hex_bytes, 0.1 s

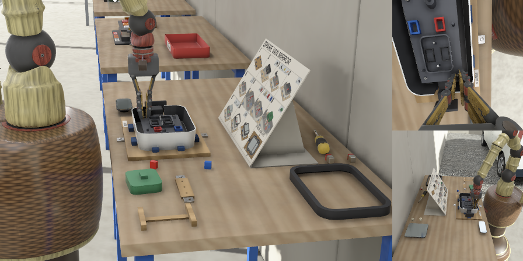R -157 600 1878, 0 100 0, -99 0 -10, 7. Base. Camera 658, 0 33 94, 100 -1 0

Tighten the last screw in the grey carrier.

8017F980180A7FDA8BF61800800800
